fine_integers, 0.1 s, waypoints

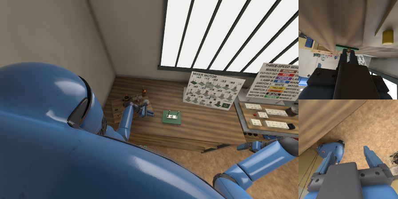R 452 -441 202, 0 0 -100, 0 -100 0, 94. L 442 210 50, 37 -69 -62, 88 48 0, 12. Base. Head 30 58. Camera 90 35 921, 46 27 -85, 50 -87 0
45182,-44069,20154,31416,0,-10,9400,44242,20989,5025,11800,19815,-5696,1211,0,0,0,5234,10115

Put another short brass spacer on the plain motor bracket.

45181,-44082,20168,31415,3,-8,9400,44054,20312,6462,13045,20233,-5487,49,-7,-27,-4,5179,10110
